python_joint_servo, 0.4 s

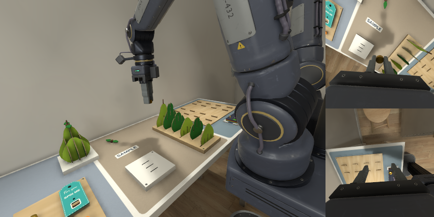R joints -15 11 -46 95 -11 67 -117, 380 -432 206, 0 -1 -100, -100 0 0, 67. L joints -3 13 1 101 -22 69 43, 424 247 206, 0 1 -100, 50 -87 0, 22. Torso joints 505. Base. Camera -4 543 343, 72 -61 -32, -66 -74 -8
right.servo_j([-0.261, 0.185, -0.804, 1.656, -0.186, 1.178, -2.043])
right.gripper.move(0.067)
left.servo_j([-0.058, 0.230, 0.017, 1.757, -0.385, 1.206, 0.744])
left.gripper.move(0.022)
torso.move(0.505)
base.move(0.000, 0.000, 0.000)

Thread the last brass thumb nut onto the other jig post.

left.servo_j([-0.307, 0.276, 0.075, 1.835, -0.372, 1.189, 1.391])
left.gripper.move(0.011)
